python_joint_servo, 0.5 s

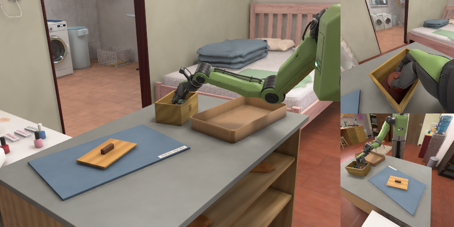R joints 24 31 80 -66 88, 638 -461 91, 57 12 -81, 20 -98 0, 18, tips 15 24 125, 16 70 125, 6 43 74, -10 41 66. Torso joints 698. Base. Camera 323 1035 608, 20 -91 -35, -98 -20 -5
arm.servo_j([0.425, 0.540, 1.404, -1.144, 1.529])
arm.gripper.move(0.018)
arm.move_thumb(0.015, 0.024, 0.125)
arm.move_index(0.016, 0.070, 0.125)
arm.move_middle(0.006, 0.043, 0.074)
arm.move_ring(-0.010, 0.041, 0.066)
torso.move(0.698)
base.move(0.000, 0.000, 0.000)

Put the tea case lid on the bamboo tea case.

arm.servo_j([0.443, 0.549, 1.444, -1.211, 1.537])
arm.move_thumb(0.016, 0.024, 0.125)
arm.move_index(0.015, 0.070, 0.125)
arm.move_middle(0.006, 0.044, 0.074)
